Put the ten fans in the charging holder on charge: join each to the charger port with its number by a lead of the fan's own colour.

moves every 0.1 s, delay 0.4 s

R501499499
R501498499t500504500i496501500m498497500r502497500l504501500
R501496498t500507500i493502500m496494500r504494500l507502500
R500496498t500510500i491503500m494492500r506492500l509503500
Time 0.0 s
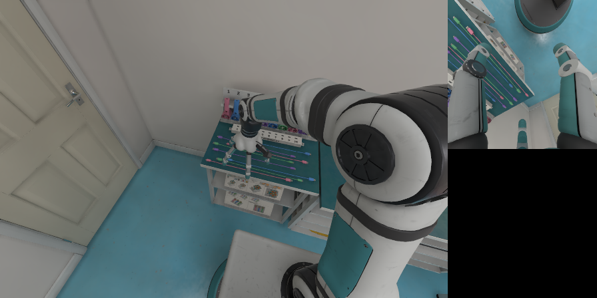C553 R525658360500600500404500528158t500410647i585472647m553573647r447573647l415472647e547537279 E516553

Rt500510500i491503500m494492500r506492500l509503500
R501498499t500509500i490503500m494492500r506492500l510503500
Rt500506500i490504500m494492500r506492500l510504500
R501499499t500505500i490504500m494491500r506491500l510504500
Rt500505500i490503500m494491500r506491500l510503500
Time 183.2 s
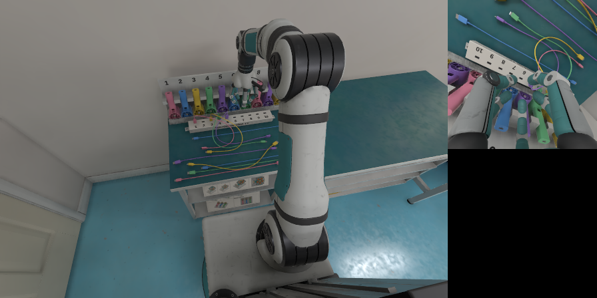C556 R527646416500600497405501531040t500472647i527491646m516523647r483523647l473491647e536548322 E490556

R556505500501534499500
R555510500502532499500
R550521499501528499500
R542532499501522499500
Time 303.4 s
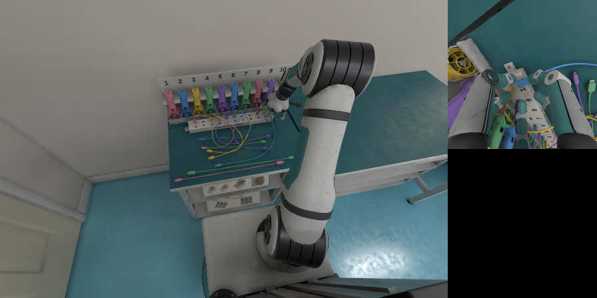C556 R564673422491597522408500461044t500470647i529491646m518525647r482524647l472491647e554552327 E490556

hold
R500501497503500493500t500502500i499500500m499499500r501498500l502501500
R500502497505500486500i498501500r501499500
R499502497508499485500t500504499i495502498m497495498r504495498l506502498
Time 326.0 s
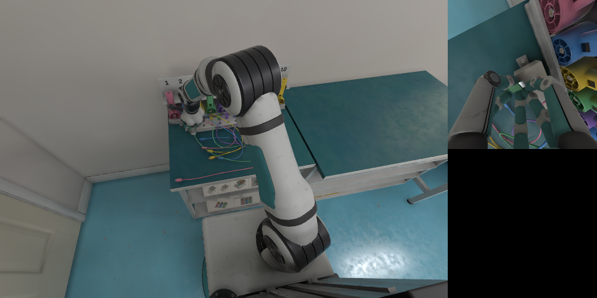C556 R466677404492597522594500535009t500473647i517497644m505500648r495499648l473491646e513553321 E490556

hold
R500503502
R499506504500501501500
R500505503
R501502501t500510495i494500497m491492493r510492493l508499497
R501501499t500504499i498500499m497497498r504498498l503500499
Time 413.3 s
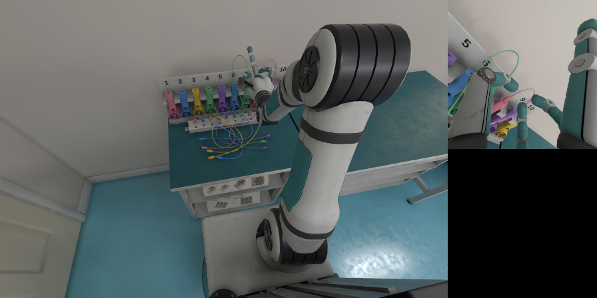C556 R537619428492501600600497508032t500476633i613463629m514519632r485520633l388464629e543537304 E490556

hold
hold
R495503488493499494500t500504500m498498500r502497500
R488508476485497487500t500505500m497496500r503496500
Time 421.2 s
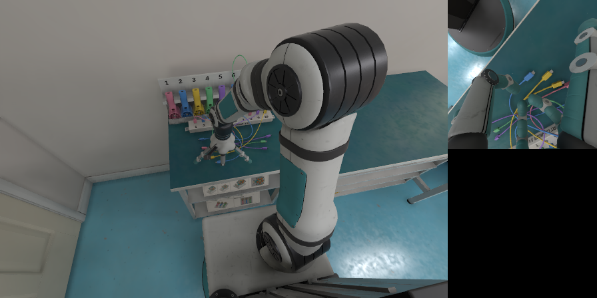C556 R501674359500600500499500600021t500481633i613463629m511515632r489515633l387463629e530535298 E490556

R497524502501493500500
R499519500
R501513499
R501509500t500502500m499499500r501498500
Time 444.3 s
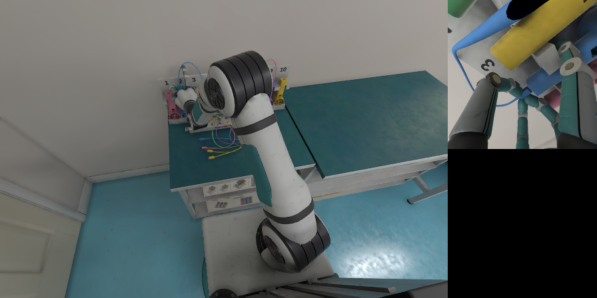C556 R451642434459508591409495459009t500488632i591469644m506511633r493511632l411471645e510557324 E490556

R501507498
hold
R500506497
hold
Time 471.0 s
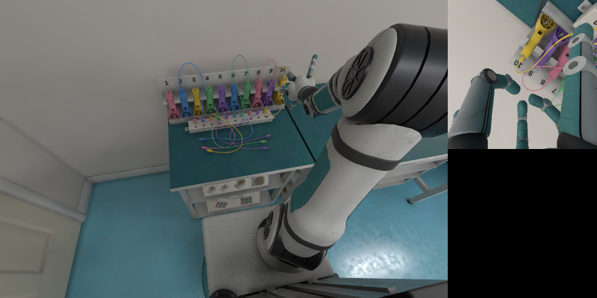C556 R575627419500540592405472512020t500482631i610464632m511514631r489515631l388464630e552533293 E490556

R494506486490510507500t500497503l497499497
R495506487491510506500i502499498
R493505488491509506500
R493505489491509506500
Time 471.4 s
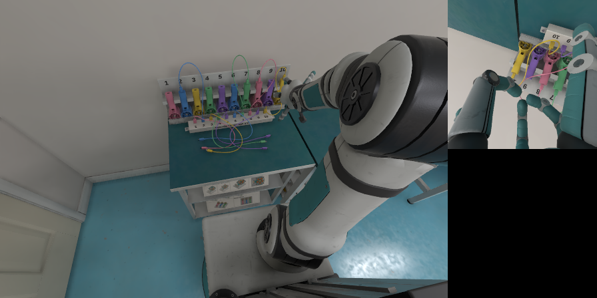C556 R570631409510559580416463539016t500483630i610464632m509513631r491513630l390464632e546531282 E490556

R494505488492509506500
R495505488492509506500
R492508483487514509500
R488513476481521513500
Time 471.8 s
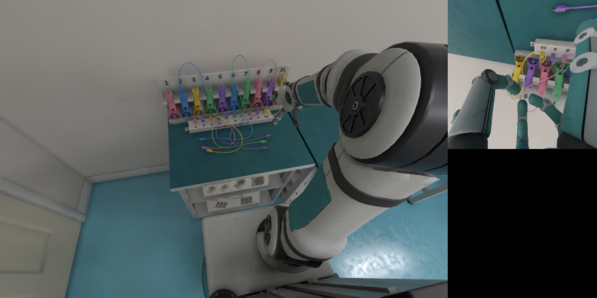C556 R568634404515571569426462556021t500482632i612463629m511515633r489515632l387463629e545530279 E490556

R486517471476525515500
R486519471474526516500
R487527473475524517500
R488538474476522516500
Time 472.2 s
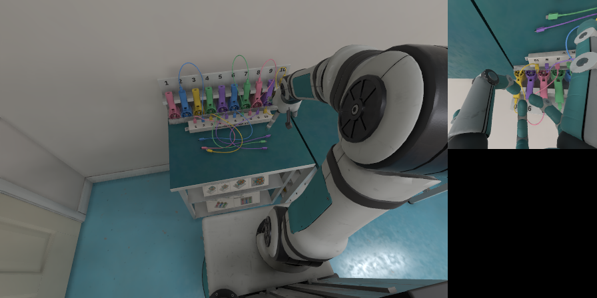C556 R564638396517584552444465575021t500482632i612463629m511515633r489515632l387463629e544530279 E490556

R491547479482516512500
R495553486491507506500
R498548490497502502500
R498535494
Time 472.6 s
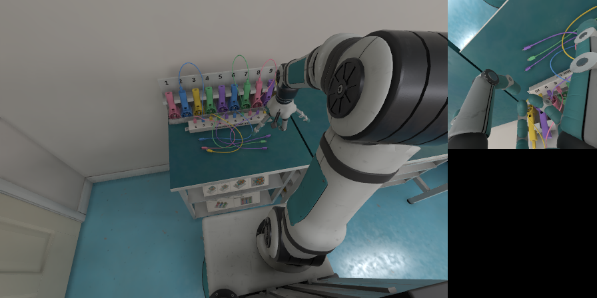C556 R558649383507599513484489598021t500482632i613463629m511515633r489515632l387463629e545531288 E490556

R499520496
hold
R501500499
hold
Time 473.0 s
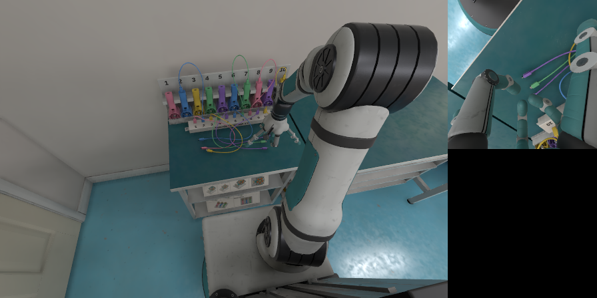C556 R555670377500600499495501600021t500482632i613463629m511515633r489515632l387463629e547536303 E490556

hold
hold
R500500499
R498507501500501500500
R497514504500503500500
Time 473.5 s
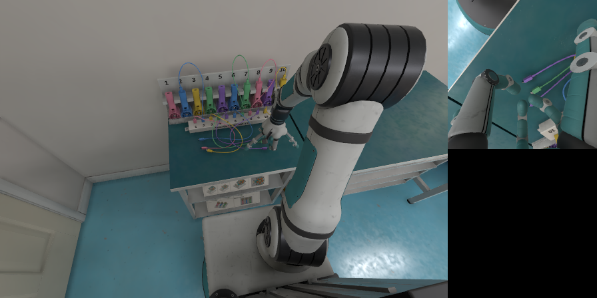C556 R555674376500600499495501600021t500482632i613463629m511515633r489515632l387463629e547538306 E490556

R495522506501504500500
R494527506501505500500
R495523505
R498516503
R500507502
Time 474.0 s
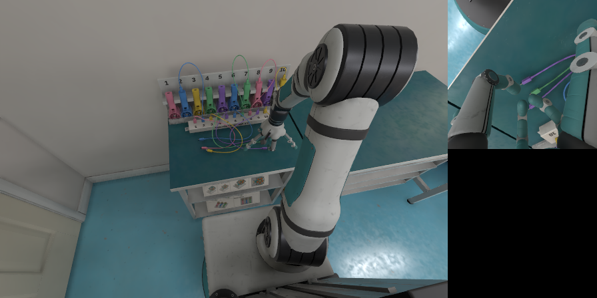C556 R554677377500600499497501600021t500482632i613463629m511515633r489515632l387463629e547539310 E490556

R501501503500501500500
R501499504
R500499505
R500499505
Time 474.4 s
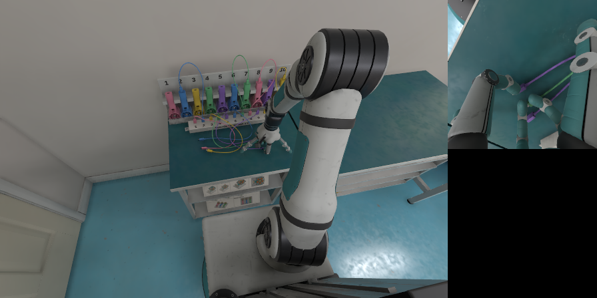C556 R552687380500600500501500600021t500482632i613463629m511515633r489515632l387463629e547544317 E490556

R501499505
R501499505
R501499505
R500500505
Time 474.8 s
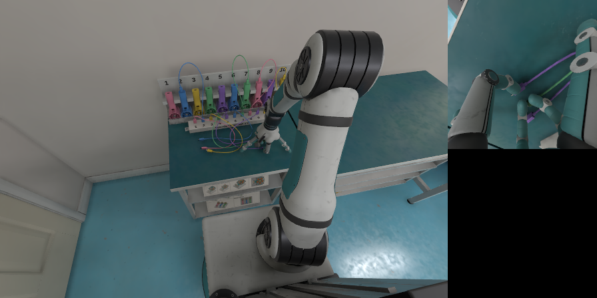C556 R552688382500600500502500600021t500482632i613463629m511515633r489515632l387463629e547545319 E490556

R500501504
R501501503
R501500502
hold
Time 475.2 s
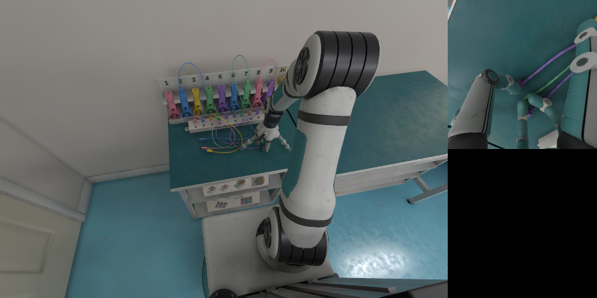C556 R552688384500600500502500600021t500482632i613463629m511515633r489515632l387463629e547546320 E490556

hold
hold
hold
hold
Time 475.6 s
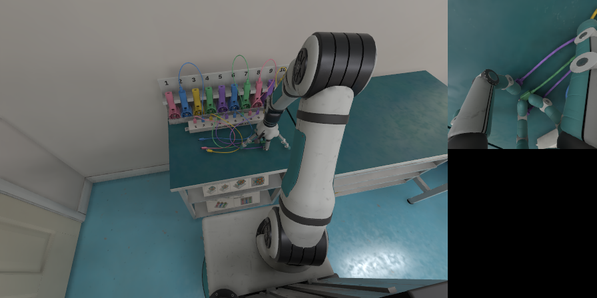C556 R552688386500600500502500600021t500482632i613463629m511515633r489515632l387463629e547547322 E490556

R501497499
R501493497
R502489494
R503484491
R504480489
R504479489
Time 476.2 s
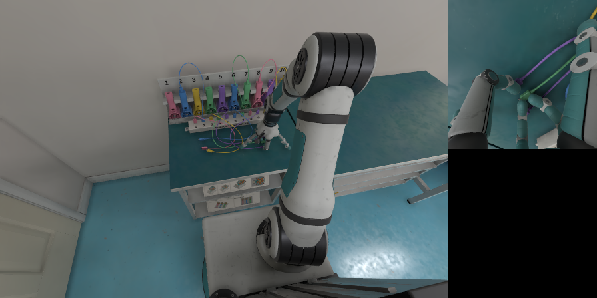C556 R552688386500600500502500600021t500482632i613463629m511515633r489515632l387463629e547547321 E490556

R504480489
R503484491
R502489494
R502494497
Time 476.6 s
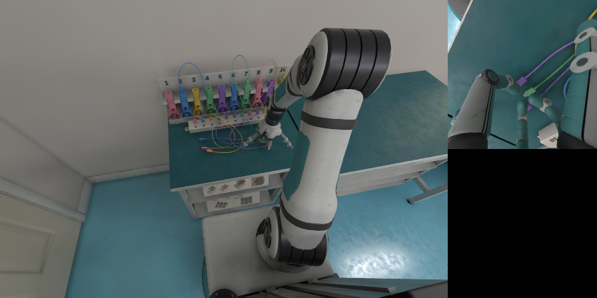C556 R553682383500600500502500600021t500482632i613463629m511515633r489515632l387463629e547543315 E490556

hold
hold
hold
hold
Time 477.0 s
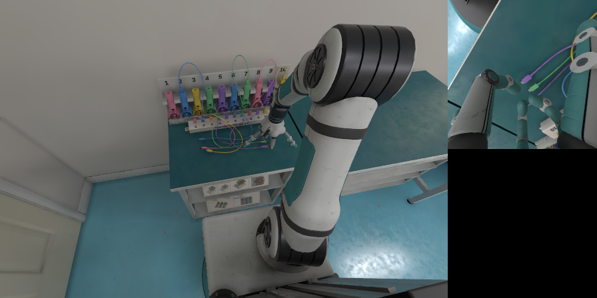C556 R554675380500600500502500600021t500482632i613463629m511515633r489515632l387463629e547539309 E490556

R497507501500497501500
R494515503500494501500
R493522504500492500500
R492525505501491500500
R494524503501494500500
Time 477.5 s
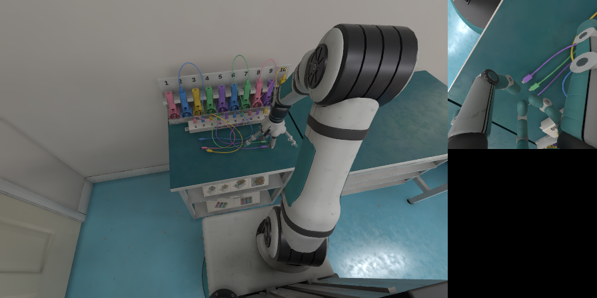C556 R554674379500600500502500600021t500482632i613463629m511515633r489515632l387463629e547539308 E490556

R498519501
R500513499
R501509499t500502500m499498500r501499500
R501506499t500505500m497496500r503496500
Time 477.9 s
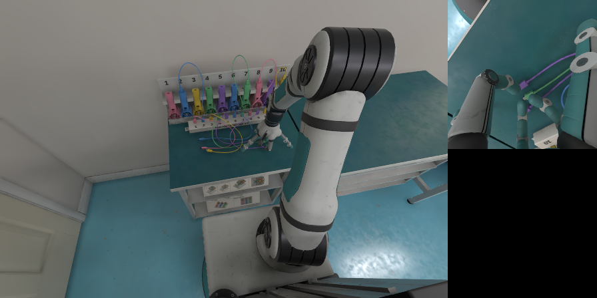C556 R551684381500600500491500600021t500482632i613463629m511515633r489515632l387463629e547543316 E490556

R500505499m497496500r502498502
Rt500505500m497496500
Rt500499500m497496500r498504503
Rm497496500
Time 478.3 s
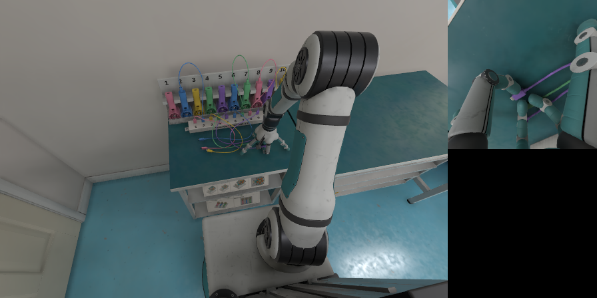C556 R551690382500600500489500599019t500482632i613463629m511515633r490513631l387463629e547546320 E490556

Rt500502499m499499499r500502502
R500504497t500505497i497501503m499498497r501500501l503501503
Rt500507496i494502505m498497496r502499500l506502505
R500502497i494502505m498496496r502498500l506502505
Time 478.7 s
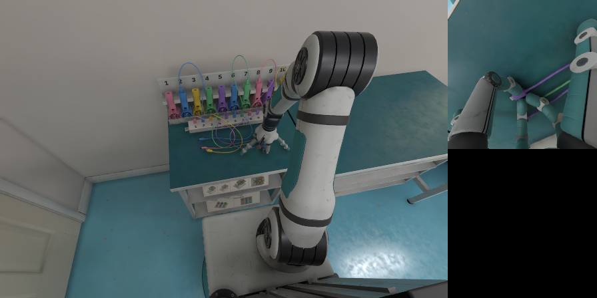C556 R551690383500600501489499599012t500485633i613463629m508511633r491511630l387463629e547546321 E490556

R500499497i494502505l506502505
R500493498i494502505l506502505
R500486499i494502504l506502505
R501481499t500504497i494502504m498496497l506502504
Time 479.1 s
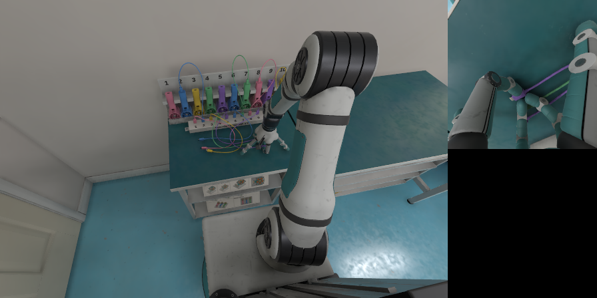C556 R551690382500600501489499599011t500486632i610464631m507511633r491511629l390464631e547546321 E490556

R501482498t500503498i494502504m499497498l506502504
R501489499i494502504l506502503
Ri493502504l506502503
Ri494502504l505502503
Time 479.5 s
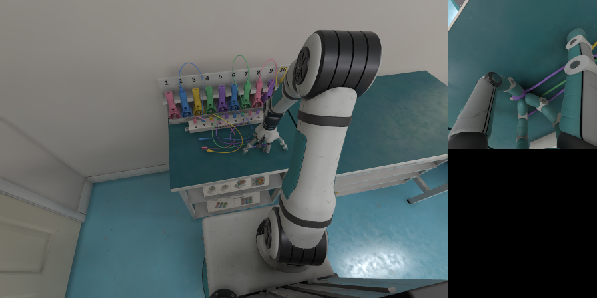C556 R550687382500600500489500599011t500486632i603466637m507511633r492512631l397467637e547544318 E490556

Ri495502503l505502502
hold
hold
hold
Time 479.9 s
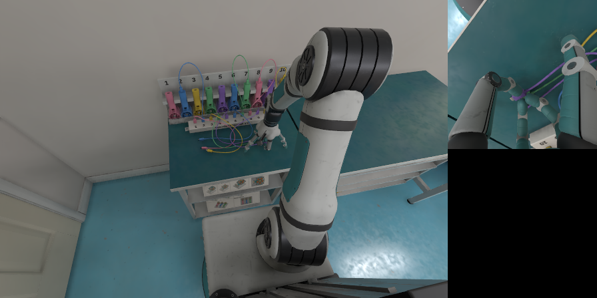C556 R551683382500600500489500599011t500486632i596469642m507511633r492512631l405469642e546542315 E490556

hold
hold
Rr501496497
hold
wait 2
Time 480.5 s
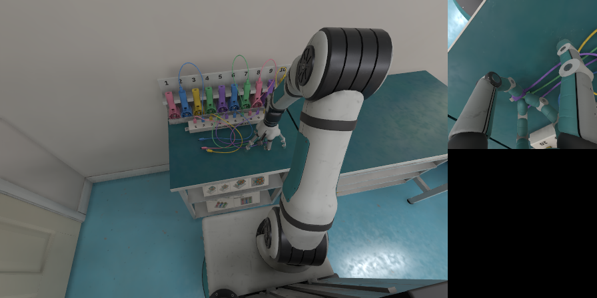C556 R551683382500600500489500599011t500486632i591471645m507510632r492512631l410471644e546542315 E490556

R502504492t500506496i502499499m497497498r502495496l498499499
R504509485t500509493i501500499m495495496r504493494l498499500
R504512487t500510493i500500499r504492494l499500500
R502513493t500507495i499500500m497496497r503494496l501500501
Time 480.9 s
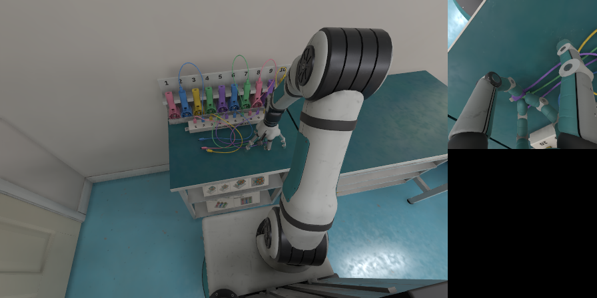C556 R551683382500600500489500599010t500486633i591471645m507510632r492511630l410471644e546542315 E490556

R500509497500499500500t500503498m499499499r500498499l501500500
Rt500500499i501500500m500501500r499501501
Rt500499499i499500501m501501500l500501500
Rm501502500r499502500l501501500
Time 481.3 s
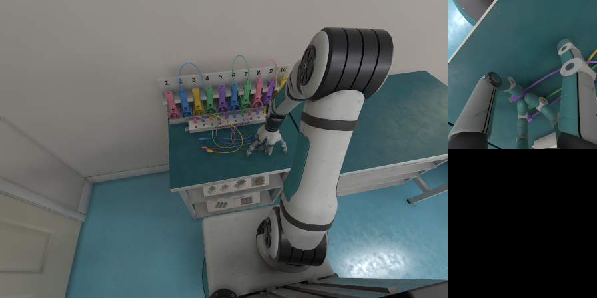C556 R552687377500600500489500599009t500486633i591470644m507510632r493511629l408470644e547543316 E490556

Rt500498500i500500501m501502500r499502500
Rt500496500i502499499m502503500r497503500l500501500
Rt500494500i506498497m504506500r496505501l492498496
Ri516495489m504505500r496505502l487496493
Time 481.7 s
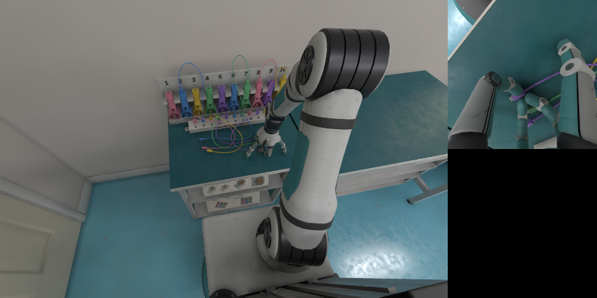C556 R552688377500600500488500599011t500486633i591470644m507510632r492511630l408470643e547543317 E490556

Ri516495489r498503502l486496491
Ri514495489l488496491
Ri509497492r500500501l491497493
hold
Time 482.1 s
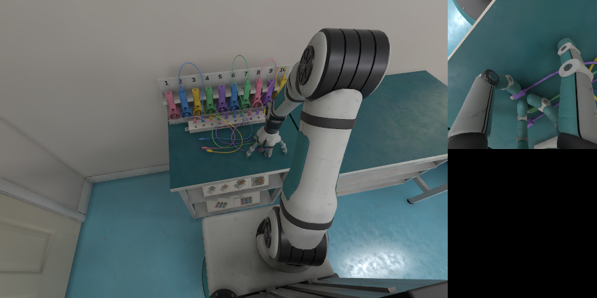C556 R552688377499600500489500599021t500481633i594469643m510514632r489515630l404469641e547544317 E490556

R501497499
R501494499t500502500m499499500r501499500l499500499
R503490498m500499500r500499500
R505485497t500504497i499501502m498497498r502497498l501500501
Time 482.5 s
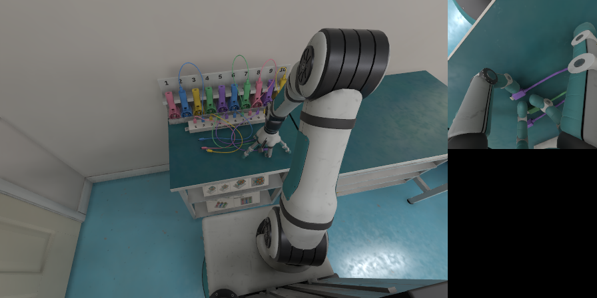C556 R552689377500600500488500599026t500479633i611464631m512517632r488517632l389464631e547544317 E490556

R507478496t500501500i501500500m500500501r500500501l500500499
R508474495t500503499i498501502m498498499r502498499l502500501
R507477496t500499501i500499500m500500501r500500501l500500499
R505484497t500499501l498499498
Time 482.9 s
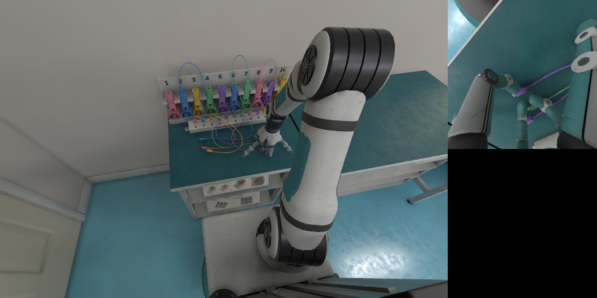C556 R552685377500600500488500599023t500481633i612463629m512516632r488516632l388464630e547542315 E490556

R503492498i503499497l498499498
Ri502500498l498499498
Rl496499496
Ri502499498l496499496
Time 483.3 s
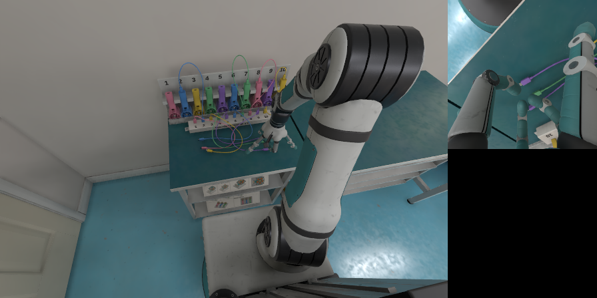C556 R555676375500600500488499599020t500482632i610464632m511515632r489515632l392465633e547538307 E490556

Ri503499497
Rl498499498
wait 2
R498507501500501500500l496499496
R495515503500502500500
R493522505500502500500
R493525506500502500500l498499498
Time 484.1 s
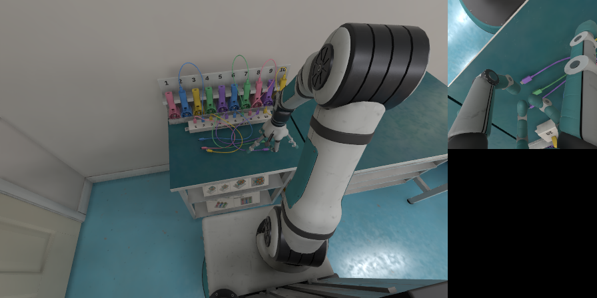C556 R556675375500600500488500599021t500481633i612464630m511515633r489515632l392465633e548538306 E490556

R496523504
R498518501
R500513499l496499496
R501510499t500502500i501500499m499499500r501499500l495499496
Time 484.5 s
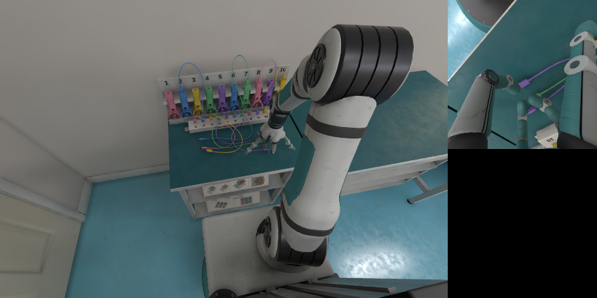C556 R554681376500600500490500600021t500481633i612464630m511515633r489515632l392465633e547540311 E490556

R501506499t500505500m497496500r503496500
R500502499t500505500
R500502499t500505500m497496500r503496500
Rt500499500m500500501r500500501
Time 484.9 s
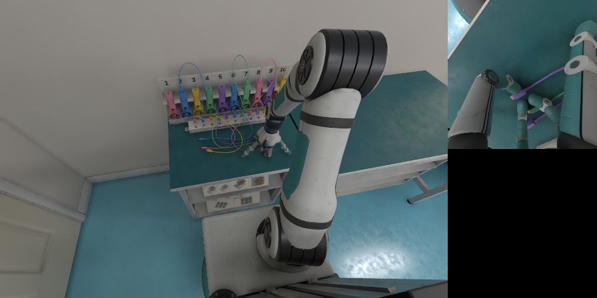C556 R552690378500600500492500600021t500481633i612464630m511515633r489515632l392464633e547544318 E490556

Rt500502499m499499499r501499499l499500499
Rt500504497i499500501m498498497r502498497l502500501
Rt500505496i496501504m497497497r503497497l505502504
Rt500505497i493502505m498497498l506502505
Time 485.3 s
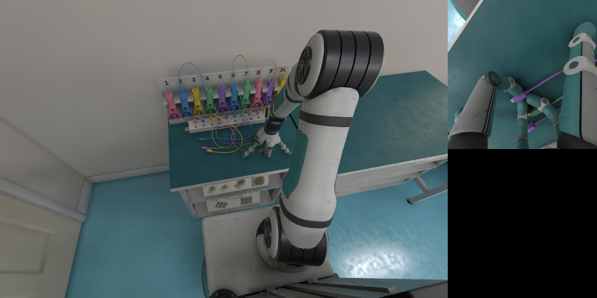C556 R552691378500600500492500600013t500486633i610464632m509512632r491512632l389464631e547545319 E490556

R500499499i492502506l507502505
R500496499t500504498i494502505l507502506
R500490499i494502505r501496498
R500486498i494502505m498496498l504501503
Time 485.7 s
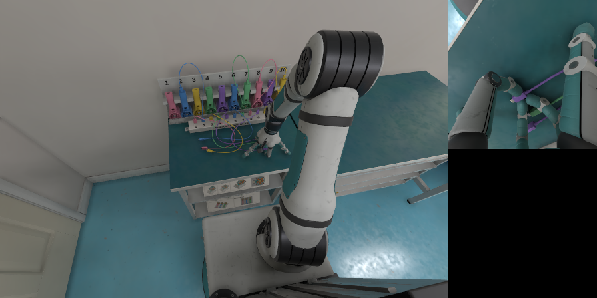C556 R552691378500600500492500600012t500486631i609465632m508512631r491512632l391465633e547545319 E490556

R500482499
R501482499
R501489499
hold
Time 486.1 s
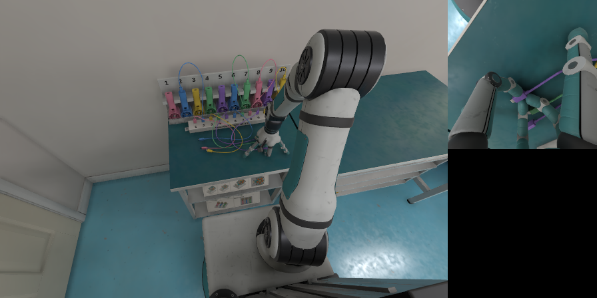C556 R552689378500600500492500600012t500487632i604466637m508512632r492512632l398467638e547544318 E490556

hold
hold
hold
R501485499504501500500t500507495i501500499m497493495r503493496
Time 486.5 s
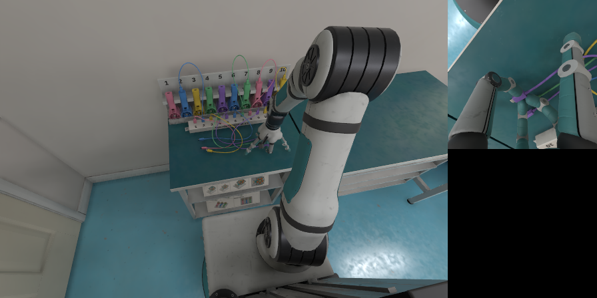C556 R552683378500600500492500600012t500487632i600468640m508512632r492512632l399467639e547541313 E490556

R501469499508502499500t500510492m495491492r505491493
R502453498513503498500
R503445500518505499500t500511492i497501502m495490492r505490493
R506445508523511500500i496501503r504490493
